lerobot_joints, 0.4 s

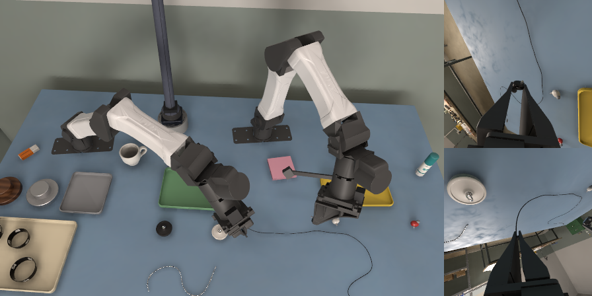R joints 52 53 45 40 95 27, 434 189 80, 48 47 -74, -46 85 25, 5. L joints -23 7 107 41 74 37, 423 379 99, 48 -9 -87, -72 53 -45, 19. Camera 767 114 882, -60 4 -80, 7 100 0
{"right_j1.pos": 52.1, "right_j2.pos": 52.9, "right_j3.pos": 45.2, "right_j4.pos": 40.2, "right_j5.pos": 94.9, "right_j6.pos": 27.4, "right_grip.pos": 6, "left_j1.pos": -23.3, "left_j2.pos": 6.7, "left_j3.pos": 107.1, "left_j4.pos": 41.3, "left_j5.pos": 74.5, "left_j6.pos": 36.5, "left_grip.pos": 26}

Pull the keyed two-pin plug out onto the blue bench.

{"right_j1.pos": 51.2, "right_j2.pos": 58.5, "right_j3.pos": 40.5, "right_j4.pos": 43.8, "right_j5.pos": 93.2, "right_j6.pos": 5.5, "right_grip.pos": 1, "left_j1.pos": -30.4, "left_j2.pos": 4.6, "left_j3.pos": 107.3, "left_j4.pos": 47.6, "left_j5.pos": 97.8, "left_j6.pos": 49.2, "left_grip.pos": 21}
